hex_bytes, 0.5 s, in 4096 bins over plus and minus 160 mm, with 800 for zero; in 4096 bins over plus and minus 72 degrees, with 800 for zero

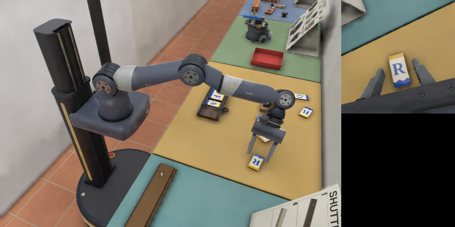R 319 754 608, -35 80 -50, -83 -2 55, 60. Base. Camera 795, -1 67 75, 100 1 0

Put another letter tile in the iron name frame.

7E07D68B17FD7F8812742800800800
